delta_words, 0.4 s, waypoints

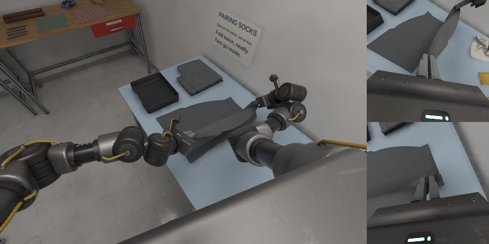R 366 626 580, -23 82 53, 91 -1 41, 8. L 28 564 350, 48 62 62, 81 -4 -59, 4. Base. Head -20 54. Camera 1592, 0 81 59, 100 0 0

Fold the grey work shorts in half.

R right 1 down 1 near 14 tipaway 0 close 3 L right 2 near 16 tipaway 0 close 2 B515500495
